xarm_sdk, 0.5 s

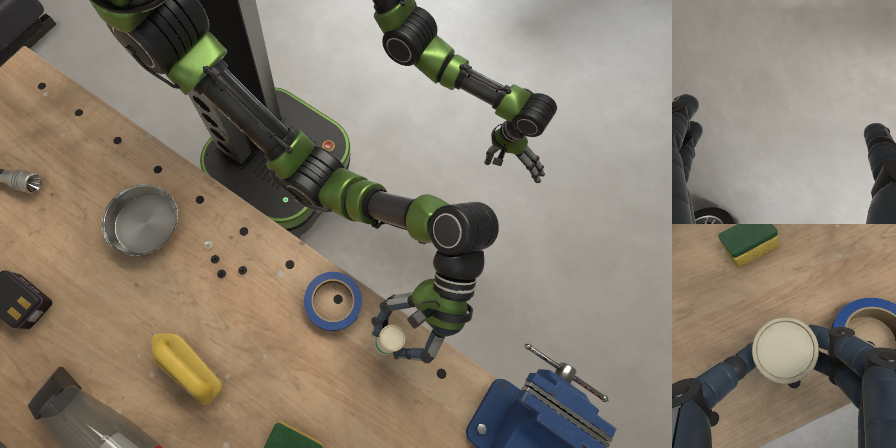R 681 -397 991, -23 -67 -71, -94 34 -1, 31, tips 0 -24 145, 12 23 146, -12 25 146. L 727 221 640, 48 0 -88, -88 0 -48, 126, tips 0 75 145, 12 -74 147, -12 -74 147. Camera 620 -477 1749, -17 24 -96, 81 58 0
right.set_servo_cartesian([680.6, -397.1, 991.0, -179.6, -45.1, -109.9])
right.set_gripper_position(209)
right.move_thumb(0.0, -24.0, 144.7)
right.move_index(11.5, 23.4, 146.1)
right.move_middle(-11.5, 24.9, 146.4)
left.set_servo_cartesian([726.8, 220.6, 640.5, -151.5, 0.0, -90.0])
left.set_gripper_position(850)
left.move_thumb(0.0, 75.2, 145.4)
left.move_index(11.5, -74.1, 146.5)
left.move_middle(-11.5, -74.1, 146.5)

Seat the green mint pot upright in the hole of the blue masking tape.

right.set_servo_cartesian([562.0, -387.6, 994.0, -180.2, -44.8, -109.9])
right.set_gripper_position(108)
right.move_thumb(0.0, -16.5, 142.5)
right.move_index(11.5, 17.8, 144.3)
right.move_middle(-11.5, 18.5, 145.0)
left.set_servo_cartesian([726.7, 220.6, 640.6, -151.4, 0.0, -90.0])
